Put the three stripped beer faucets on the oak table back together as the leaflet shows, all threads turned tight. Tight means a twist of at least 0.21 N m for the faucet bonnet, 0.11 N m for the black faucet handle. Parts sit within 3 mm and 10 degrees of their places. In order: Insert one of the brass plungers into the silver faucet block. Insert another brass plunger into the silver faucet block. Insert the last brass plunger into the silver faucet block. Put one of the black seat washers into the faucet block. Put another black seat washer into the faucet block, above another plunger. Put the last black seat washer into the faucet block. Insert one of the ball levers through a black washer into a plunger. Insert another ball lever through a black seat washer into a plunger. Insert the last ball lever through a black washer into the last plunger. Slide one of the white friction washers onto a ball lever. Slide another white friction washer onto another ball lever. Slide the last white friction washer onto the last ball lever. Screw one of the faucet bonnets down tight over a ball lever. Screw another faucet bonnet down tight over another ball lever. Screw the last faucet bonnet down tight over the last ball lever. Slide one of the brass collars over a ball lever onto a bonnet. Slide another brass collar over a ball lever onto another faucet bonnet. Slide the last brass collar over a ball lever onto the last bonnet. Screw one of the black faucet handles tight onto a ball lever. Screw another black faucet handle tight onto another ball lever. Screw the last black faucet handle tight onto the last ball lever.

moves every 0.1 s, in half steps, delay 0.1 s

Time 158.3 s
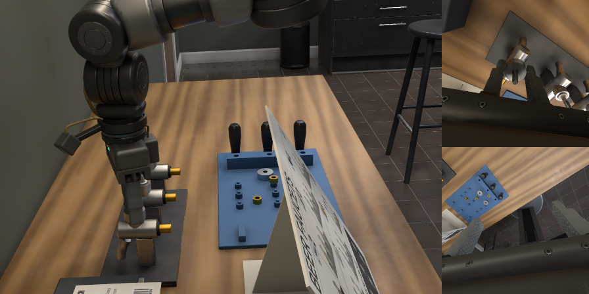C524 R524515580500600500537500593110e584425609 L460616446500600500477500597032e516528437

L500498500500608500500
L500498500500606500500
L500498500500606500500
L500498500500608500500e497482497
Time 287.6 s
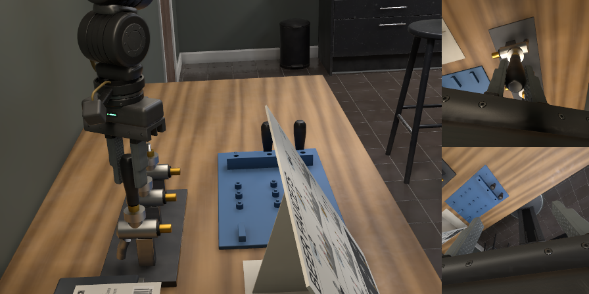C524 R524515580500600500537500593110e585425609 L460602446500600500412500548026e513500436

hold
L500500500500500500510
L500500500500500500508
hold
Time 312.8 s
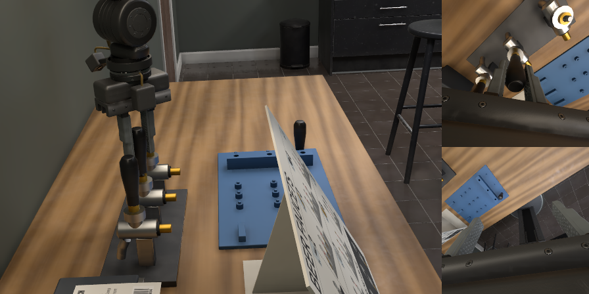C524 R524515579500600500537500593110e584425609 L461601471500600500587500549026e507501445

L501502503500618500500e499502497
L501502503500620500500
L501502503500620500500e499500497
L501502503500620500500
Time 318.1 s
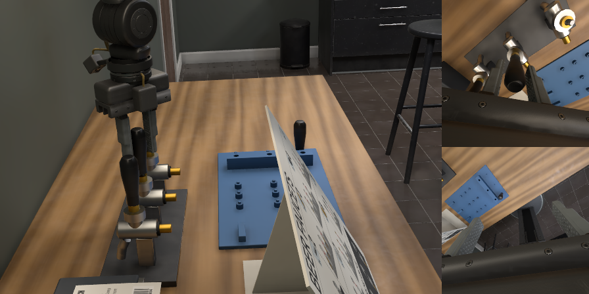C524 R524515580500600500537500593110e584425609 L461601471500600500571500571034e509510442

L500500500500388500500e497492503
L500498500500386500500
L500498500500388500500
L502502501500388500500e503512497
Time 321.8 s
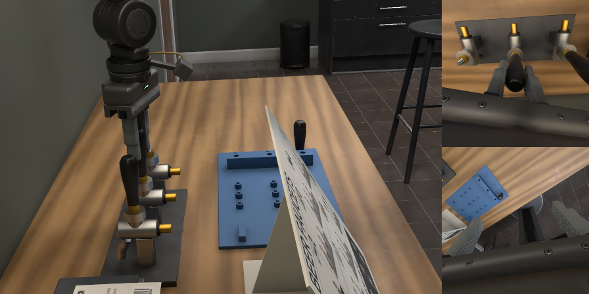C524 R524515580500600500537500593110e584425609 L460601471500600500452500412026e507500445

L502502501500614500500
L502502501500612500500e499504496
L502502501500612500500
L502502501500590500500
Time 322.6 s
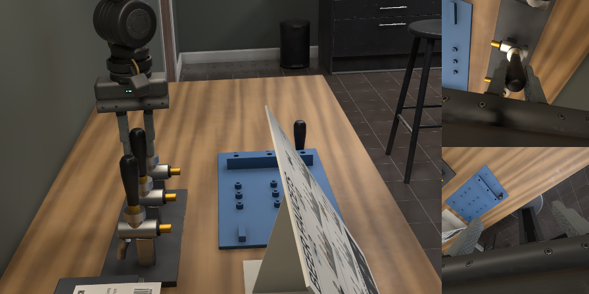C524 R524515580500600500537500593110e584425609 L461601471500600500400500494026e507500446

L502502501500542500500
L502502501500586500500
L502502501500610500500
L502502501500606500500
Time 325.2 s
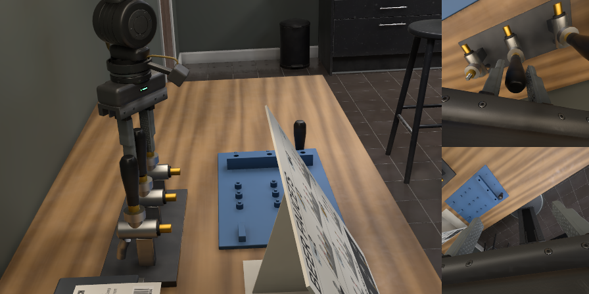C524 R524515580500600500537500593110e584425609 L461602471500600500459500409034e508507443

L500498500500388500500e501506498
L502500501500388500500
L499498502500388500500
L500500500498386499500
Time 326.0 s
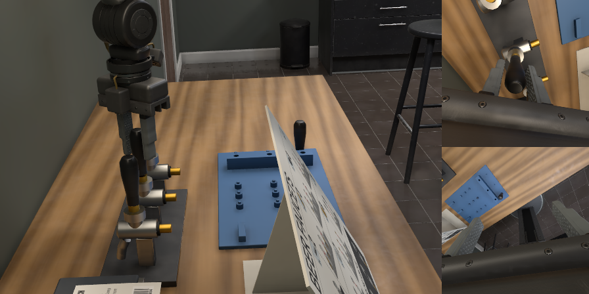C524 R524515580500600500537500593110e584425609 L461602471500600500588500452034e509510442

L502498501500388500500
L500500500500386500500e499496502
L501502498500388500500
L499498502500388500500e500502500
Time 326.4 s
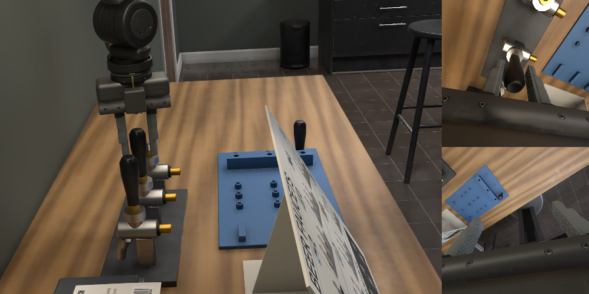C524 R524515580500600500537500593110e584425609 L461602471500600500596500529034e509510442

L502500501500386500500e500494500
L499498502500388500500
L500498500500386500500e500502500
L502500501500386500500e500502500
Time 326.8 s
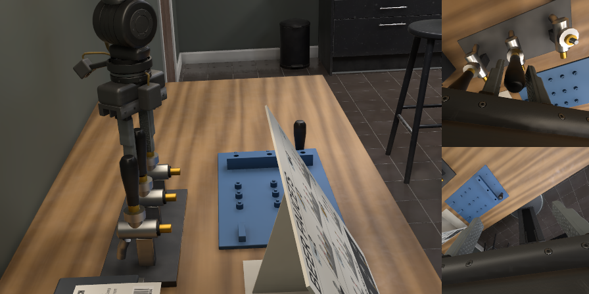C524 R524515579500600500537500593110e584425609 L460601471500600500547500588034e509510442

L502500501500388500500
L500500500500386500500
L501502498500412500500
L500500500500454500500
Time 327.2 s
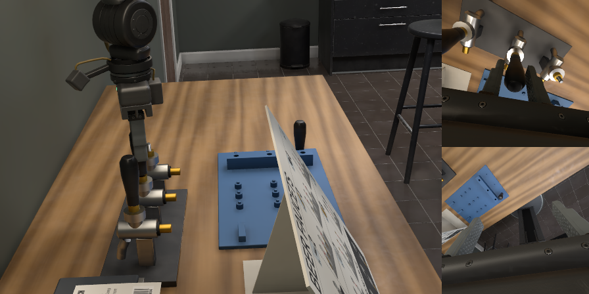C524 R524515580500600500537500593110e584425609 L461602471500600500470500595034e509511442

L500498500500486500500
hold
L502500501500500500466
hold
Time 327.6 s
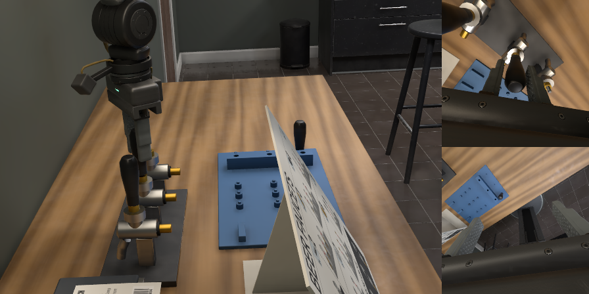C524 R524515580500600500537500593110e584425609 L461601471500600500450501587034e509512442

L500500500
hold
hold
hold
L500498500500524500500
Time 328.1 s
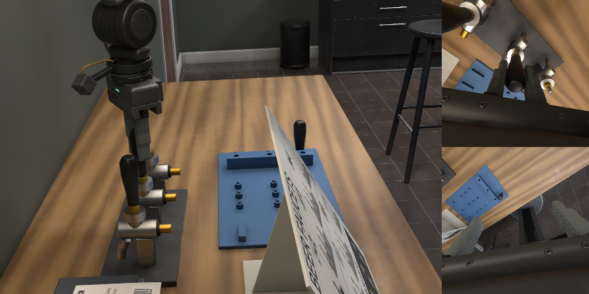C524 R524515580500600500537500593110e584425609 L461602471501600500451500587026e509512442

L500498500500566500500e500486500
L500500500502600501500
L500500500500612500500
L499500502500614500500e499480504
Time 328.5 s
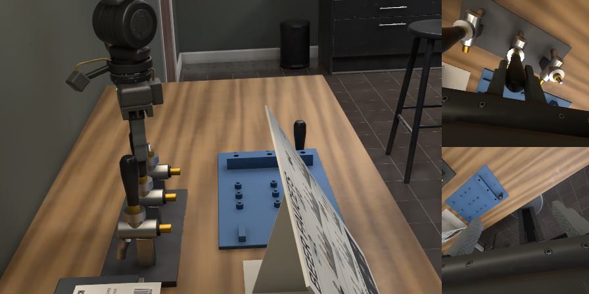C524 R524515580500600500537500593110e584425609 L461602471500600500497500600026e509510442

L499500502500612500500
L499500502500612500500
L499500502500612500500
L499500502500614500500
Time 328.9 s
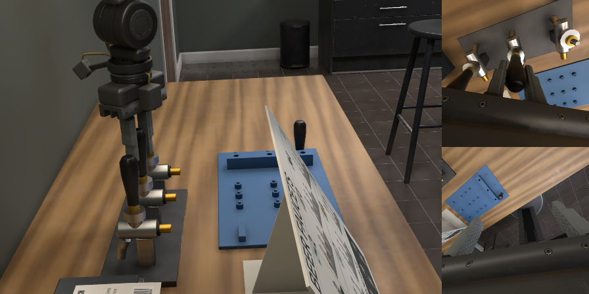C524 R524515579500600500537500593110e584425609 L461602471500600499561500579026e508507443

L501500503500614500500
L501500503500614500500e494480505
L501500503501614498500
L501500503500612500500
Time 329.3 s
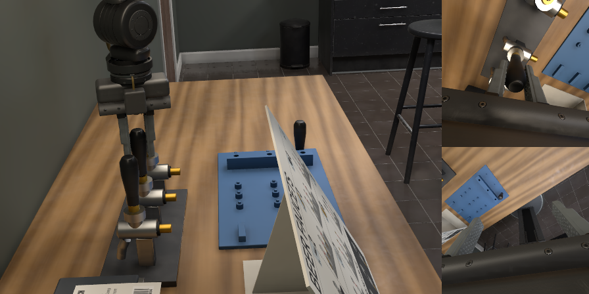C524 R524515579500600500537500593110e584425609 L461602471500600500599500511026e508504443

L501500503500612500500
L503500503500612500500
L503500503500614500500
L503500503500614500500e500500500
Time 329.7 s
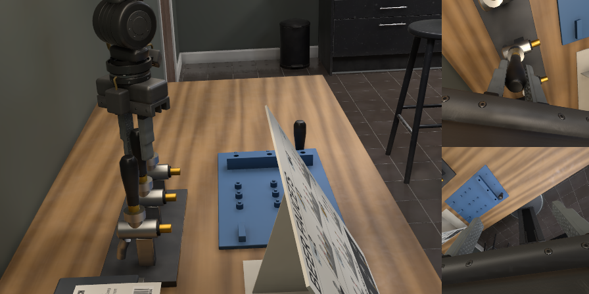C524 R524515579500600500537500593110e584425609 L460602471500600500578500437026e507502445

L503500503500614500500
L503500503500612500500e499506496
L504500501500614500500
L504500501500612500500e499502496
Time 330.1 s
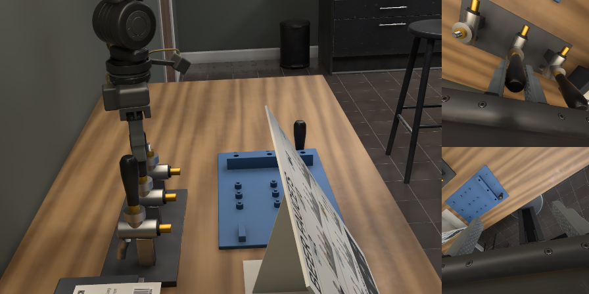C524 R524515579500600500537500593110e584425609 L460602471500600500509500400026e507501445

L504500501500612500500
L504500501500612500500e499498497
L504500501500612500500e501504498
L502500501500612500500
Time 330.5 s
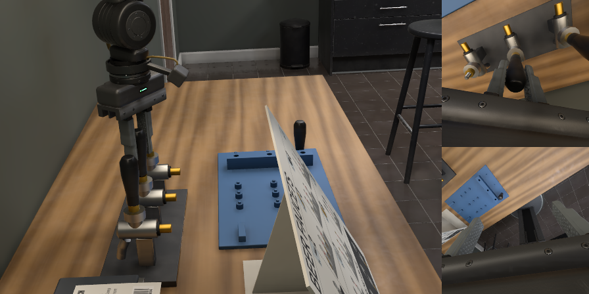C524 R524515580500600500537500593110e584425609 L460602471500600500436500423026e507501445

L503500499500614500500e501502498
L503500499500590500500
L503500499500548500500
hold
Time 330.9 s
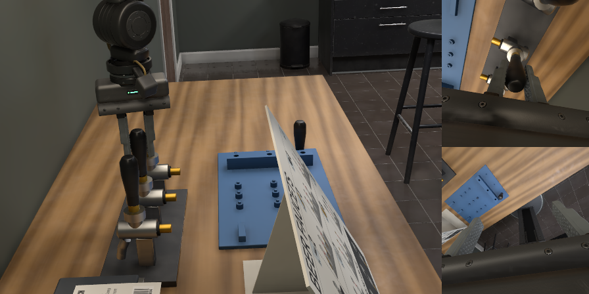C524 R524515580500600500537500593110e585426609 L460602471500600500401500487026e507501445

hold
hold
L503500499500542500500e500504494
L503500499500588500500
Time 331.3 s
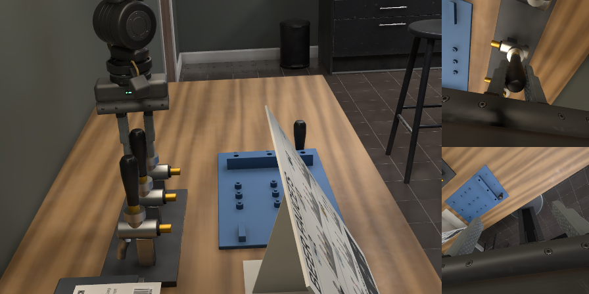C524 R524515580500600500537500593110e585426609 L461602471500600500400500493026e507501445

L503500499500612500500
L500500500500606500500
L500500500500568500500
L500500500500528500500
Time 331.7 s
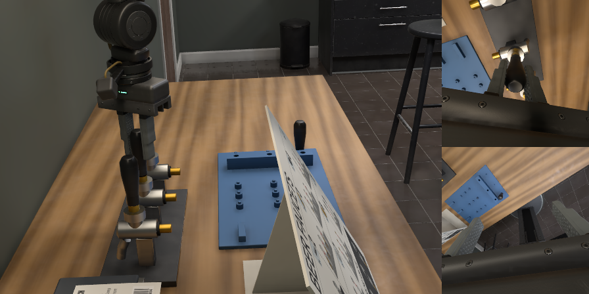C524 R524515580500600500537500593110e585426609 L461602471500600500422500562026e506499446

hold
hold
L500500500500500500510
L500500500500500500508
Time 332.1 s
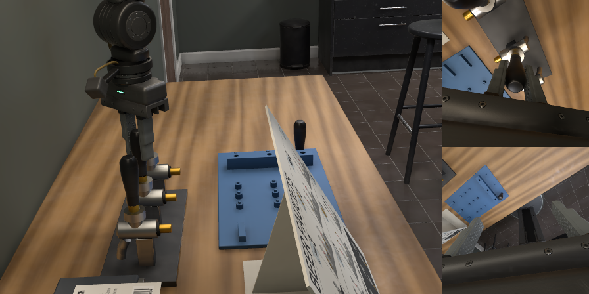C524 R524515580500600500537500593110e585426609 L461602471500600500425500566026e506499446

hold
hold
L500498500500492500500
L500498500500456500500
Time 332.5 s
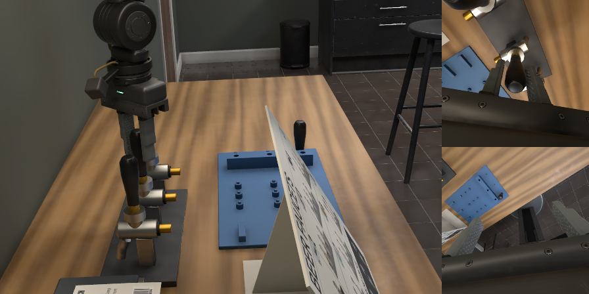C524 R524515579500600500537500593110e585426609 L461602471500600500425500566034e506499446

L500500500500416500500
L502500501500392500500
L500500500500388500500
L500500500500388500500
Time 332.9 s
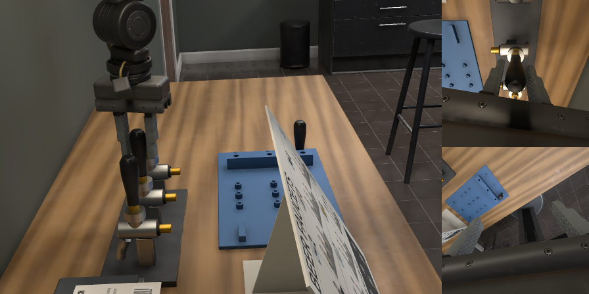C524 R524515580500600500537500593110e585426609 L461602471500600500401500514034e507501445

L500500500500388500500
L502500501500386500500
L500500500500386500500
L500498500500388500500e501510496
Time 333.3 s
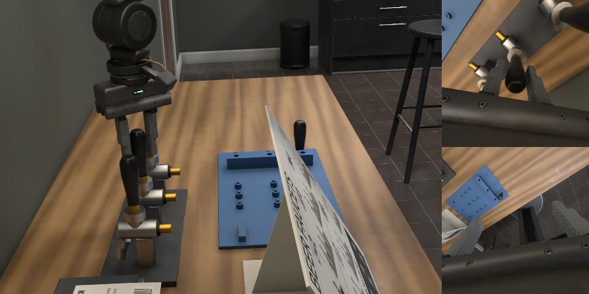C524 R524515580500600500537500593110e585426609 L461602471500600500421500439034e508505443

L500500500500388500500
L501500503500386500500
L502500501498386499500
L500498500498388499500
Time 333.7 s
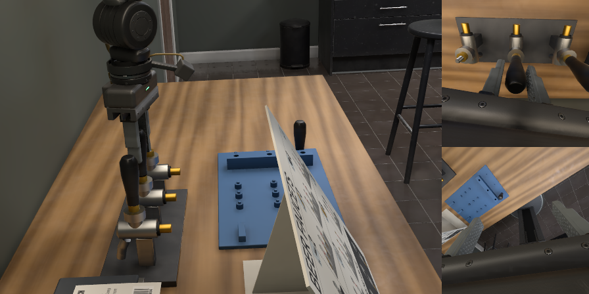C524 R524515580500600500537500593110e584425609 L461602471500600501488501401034e508508443

L500500500500386500500
L500500500500386500500e503504499
L503500499500386500500e501498498
L499498502500388500500
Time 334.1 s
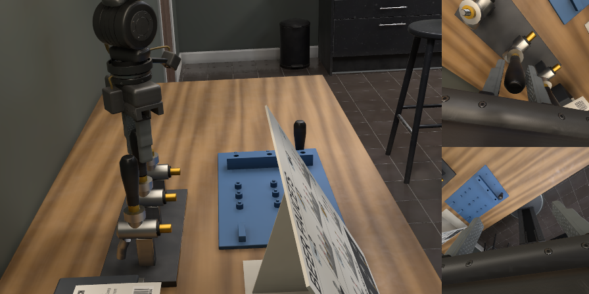C524 R524515579500600500537500593110e584425609 L461602471500600500563500422034e509511442

L500500500500388500500e500500500
L500500500500386500500
L502500501500388500500e497498501
L503500499500388500500e497494501
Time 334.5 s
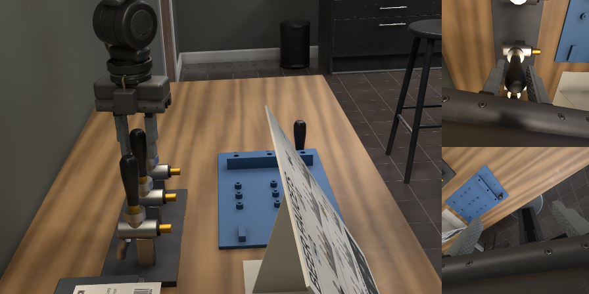C524 R524515580500600500537500593110e585426609 L461602471500600500599500490034e509511442

L500498500500388500500
L500498500500386500500e497498501
L502500501500386500500
L499498502500388500500e499498502
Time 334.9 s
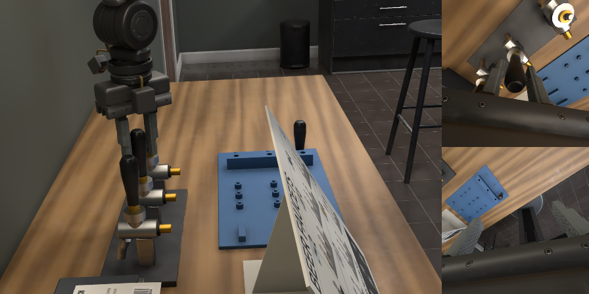C524 R524516580500600500537500593110e584425609 L461602471500600500577500564034e509510442

L502500501501388498500e499496504
L500500500500386500500
L502502501500386500500e500500500
L500500500500388500500
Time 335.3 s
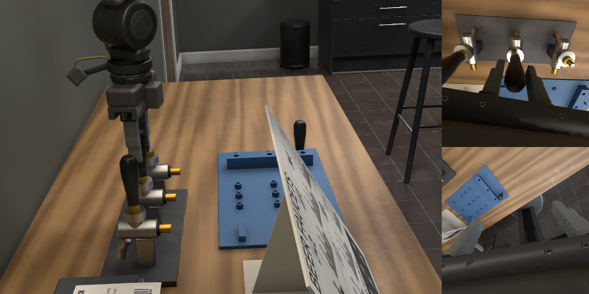C524 R524515580500600500537500593110e584425609 L461602471500600500499500600034e509511442

L499498502500394500500
L502500501500432500500
L500500500500472500500
hold
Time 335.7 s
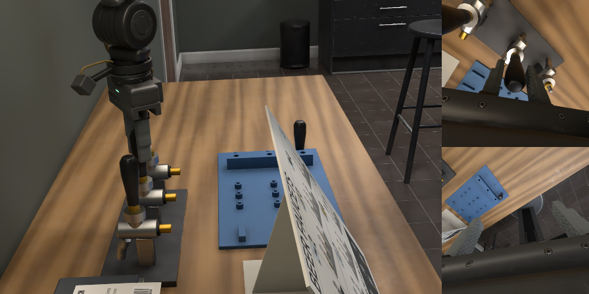C524 R524515580500600500537500593110e584425609 L461602471500600500451500587034e509512442

L500498500500500500466
hold
hold
hold
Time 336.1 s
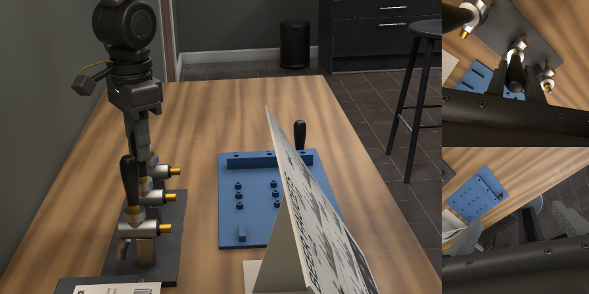C524 R524515580500600500537500593110e584425609 L461602471500600500451500587026e509512442

L500500500500508500500
L500500500500544500500
L502500501500584500500e497484501
L502500501500608500500
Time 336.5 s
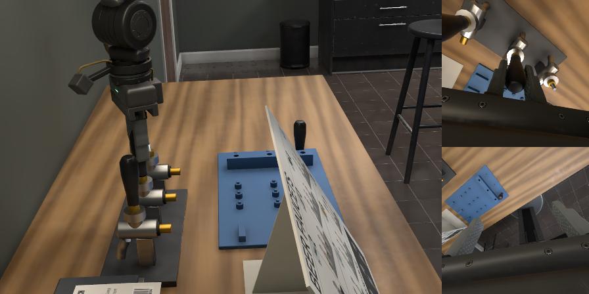C524 R524515580500600500537500593110e584425609 L461602471500600500469500595026e509512442

L500500500500612500500
L499500502500612500500
L501500503500612500500e496480505
L501500503500612500500
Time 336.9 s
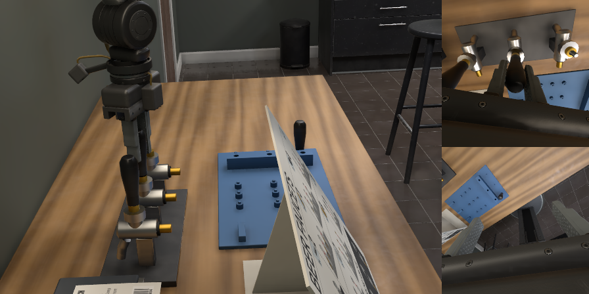C524 R524515580500600500537500593110e584425609 L461602471500600500545500589026e508509443

L501500503500614500500
L501500503500614500500
L501500503500612500500
L501500503500612500500
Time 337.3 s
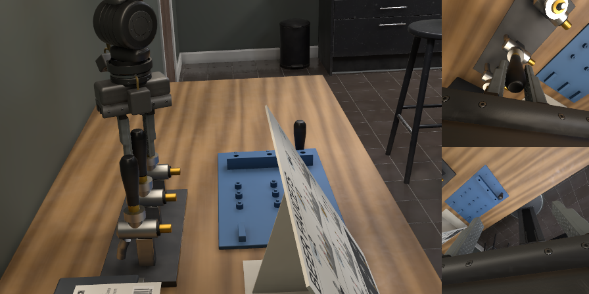C524 R524515579500600500537500593110e585426609 L461602471500600500595500531026e508505444

L501500503500614500500e496480507
L501500503500614500500
L501500503500614500500
L501500503500614500500e499496502
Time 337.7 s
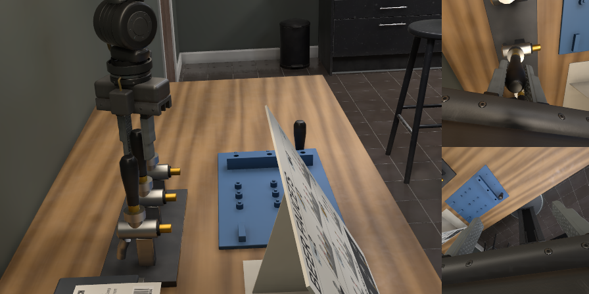C524 R524515579500600500537500593110e584425609 L460602471500600500589500454026e507502445

L501500503500614500500e499504496
L501500503500614500500
L502500501500614500500e501502498
L502500501500612500500
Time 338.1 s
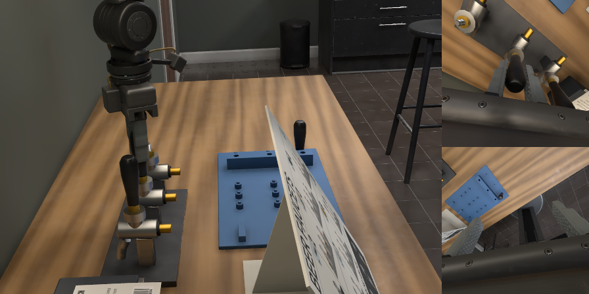C524 R524515579500600500537500593110e584425609 L460602471500600500529500404026e507501445

L502500501500612500500e501502498
L502500501500614500500
L502500501500614500500e501504498
L502500501500612500500
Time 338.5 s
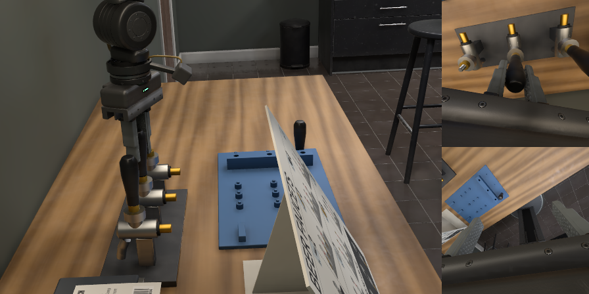C524 R524515580500600500537500593110e584425609 L460602471500600500452500412026e507501445

L502500501500612500500e501508496
L502500501500614500500
L502500501500606500500e499502497
L502500501500568500500
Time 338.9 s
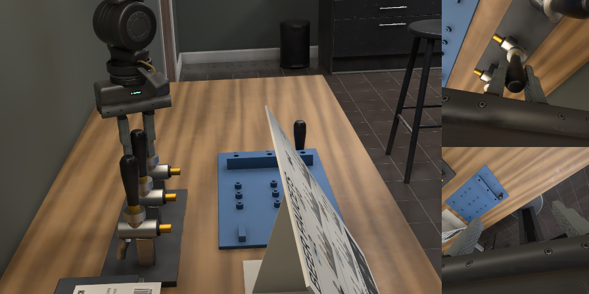C524 R524515580500600500537500593110e584425609 L461602471500600500402500481026e507501445

L502500501500528500500
hold
hold
L502500501500544500500
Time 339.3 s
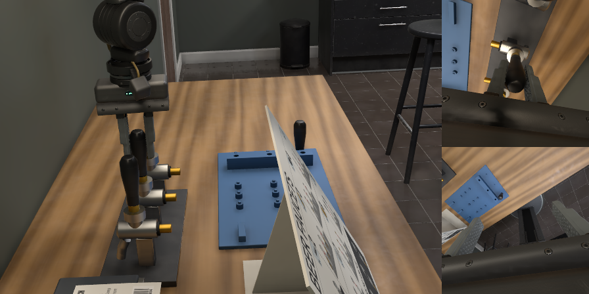C524 R524515580500600500537500593110e584425609 L461602471500600500400500493026e507501445

L502500501500588500500
L502500501500610500500
L502500501500606500500
L502500501500568500500
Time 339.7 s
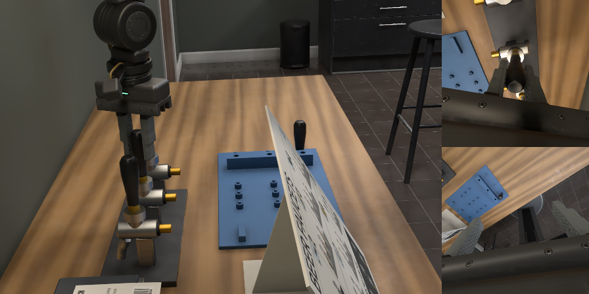C524 R524515580500600500537500593110e584425609 L461602471500600500413500549026e506499446

L502500501500528500500
hold
L500500500500500500500
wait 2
L500500500500500500510
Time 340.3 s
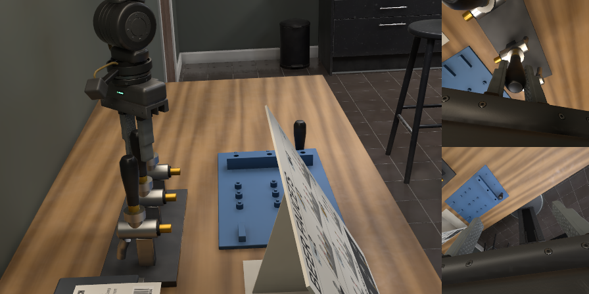C524 R524515580500600500537500593110e584425609 L461602471500600500425500566026e506498447

L500500500500500500508
hold
hold
L501498503500476500500
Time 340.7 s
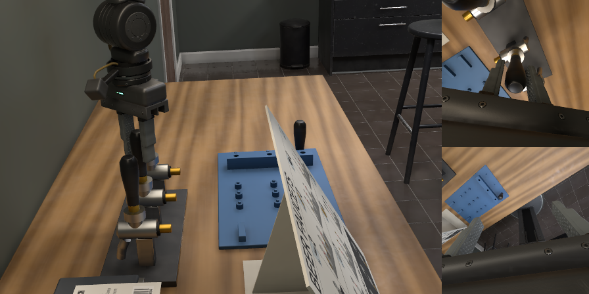C524 R524515580500600500537500593110e584425609 L461602471500600500425500566034e506498447

L501500503500434500500
L500500500500400500500
L501500498500386500500
L501500498500384500500
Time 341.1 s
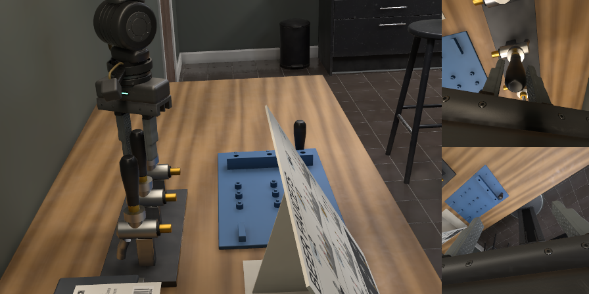C524 R524515580500600500537500593110e584425609 L461602471500600500406500533034e507500446

L502500501500386500500
L500500500500388500500
L500498500500386500500
L500500500500386500500
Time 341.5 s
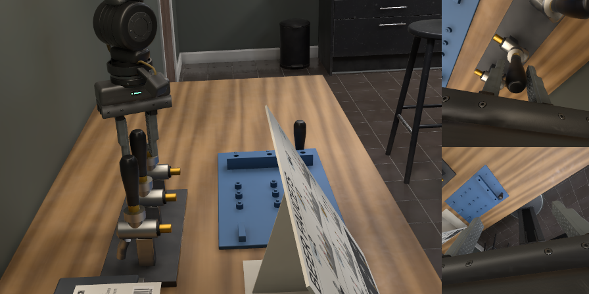C524 R524515579500600500537500593110e584425609 L461602471500600500411500455034e508504444

L499500502500386500500
L500500500500386500500
L502500501500386500500e501512496
L500500500500386500500
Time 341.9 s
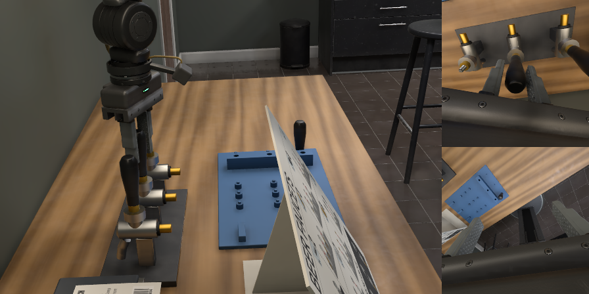C524 R524515580500600500537500593110e584425609 L461602471500600501470501405034e508508443

L502500501500386500500
L500498500500386500500
L500500500498386499500e501508503
L500500500500386500500e497496503
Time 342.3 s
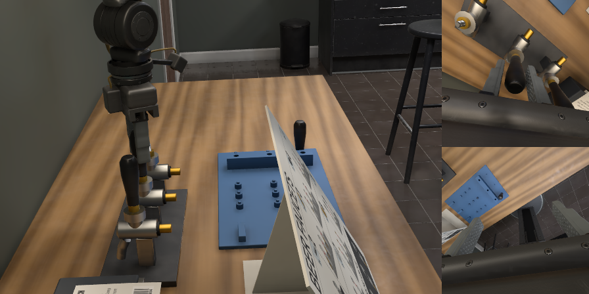C524 R524515580500600500537500593110e584425609 L461602471500600500547501412034e509511442

L502500501500386500500
L502500501500386500500e500496500
L500500500500386500500
L500498500500386500500
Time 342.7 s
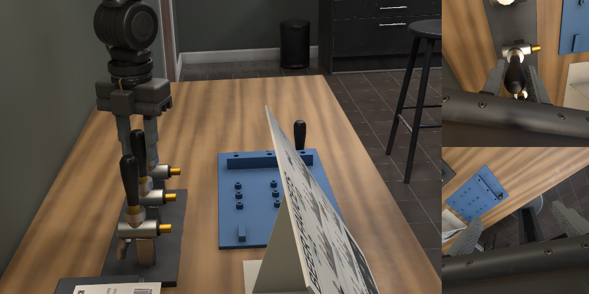C524 R524516580500600500537500593110e584425609 L461602471500600500596500472034e509511442

L500498500500386500500e500502500
L502500501500386500500
L499498502500386500500e497496503
L500498500500384500500e499496502
